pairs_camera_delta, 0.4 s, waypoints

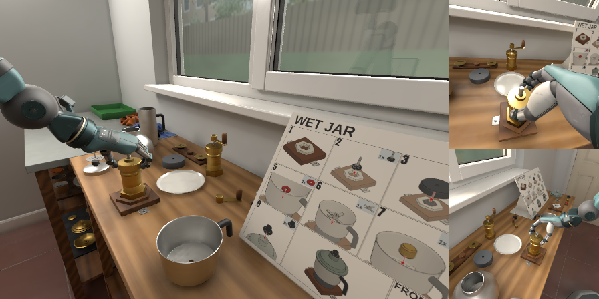R -246 34 572, -11 60 80, 98 -4 17, 54, tips 14 12 124, 24 81 125, 6 81 125. Base. Camera 1152, 2 -93 -36

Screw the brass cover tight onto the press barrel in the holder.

position x=+1 y=-1 z=+2 rotation rx=-18.4 ry=-16.7 rz=-14.3 grip=+9 thumb thumb_x=+0 thumb_y=-4 thumb_z=+0 index index_x=+0 index_y=+5 index_z=+0 middle middle_x=+0 middle_y=+5 middle_z=+0 | base forward=+0 left=+0 turn_left=+0.0
